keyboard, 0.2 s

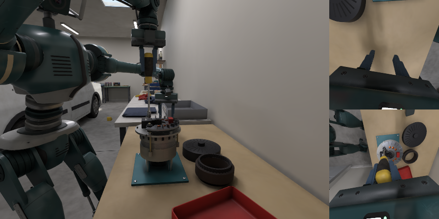R -57 -34 582, -1 100 0, 97 1 24, 29. L 10 194 807, 0 100 0, -99 -1 17, 52. Base. Camera 327, 0 19 98, 100 0 0

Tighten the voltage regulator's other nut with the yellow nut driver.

R> w1 q24 x29
